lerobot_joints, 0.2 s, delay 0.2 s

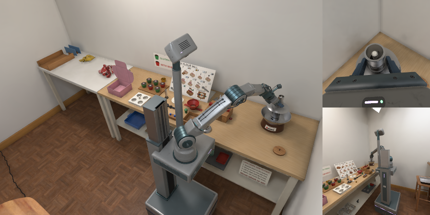R joints -49 48 28 76 -75 31 -108, 435 675 1011, 51 53 -68, 72 -69 0, 57. Torso joints 518. Base. Camera 560 -749 2069, -51 58 -64, 80 59 -10
{"j1.pos": -48.7, "j2.pos": 48.0, "j3.pos": 27.6, "j4.pos": 75.7, "j5.pos": -75.3, "j6.pos": 30.5, "j7.pos": -107.8, "grip.pos": 52, "t1.pos": 518.3, "forward.pos": 0.0, "left.pos": 0.0, "turn_left.pos": 0.0}

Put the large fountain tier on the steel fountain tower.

{"j1.pos": -49.3, "j2.pos": 48.5, "j3.pos": 26.5, "j4.pos": 76.3, "j5.pos": -76.7, "j6.pos": 29.6, "j7.pos": -105.8, "grip.pos": 43, "t1.pos": 518.4, "forward.pos": -0.1, "left.pos": 0.0, "turn_left.pos": 0.0}
